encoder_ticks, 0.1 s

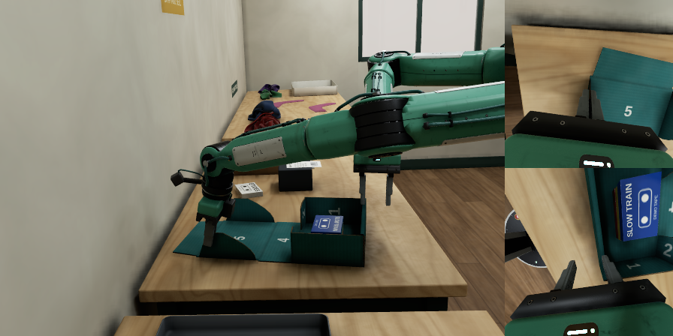R joints 90 26 -103 115 83 -73 -1, 470 -32 890, 2 8 -100, 100 0 2, 50. L joints 85 12 -108 37 102 -60 25, 850 160 850, 24 -9 -97, -1 -100 10, 2. Torso joints 625. Base. Camera 488 1194 1316, 23 -94 -26, -97 -22 -5
3071,2349,871,3355,2992,1218,2042,50,3019,2181,817,2474,3203,1368,2336,2,625,0,0,2048

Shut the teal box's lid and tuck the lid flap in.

3056,2348,862,3344,2988,1228,2034,51,3042,2213,800,2556,3181,1388,2390,0,633,0,0,2048
